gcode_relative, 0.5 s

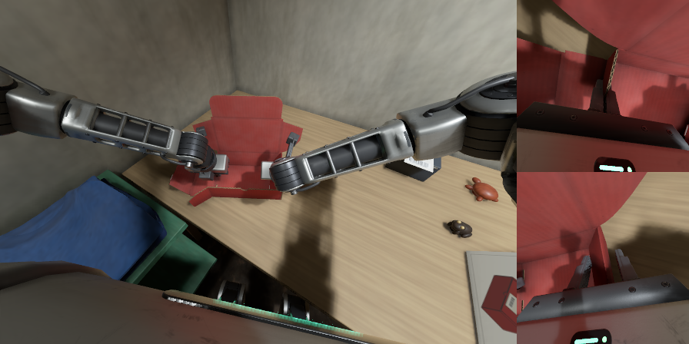R 472 11 43, 67 9 -74, 12 -99 -1, 44. L 440 214 18, 39 4 -92, 11 -99 0, 2. Base. Head 10 52. Camera 112 13 476, 61 11 -79, 18 -98 0

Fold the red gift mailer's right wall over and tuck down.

T1 G91 G1 X0.1 Y-0.4 Z-4.0 A-0.3 B0.3 C0.2 S8.3
T2 G91 G1 X0.0 Y0.0 Z0.0 A0.1 B0.2 C0.0 S3.0
M100 (base) -0.1 -0.1 0.0
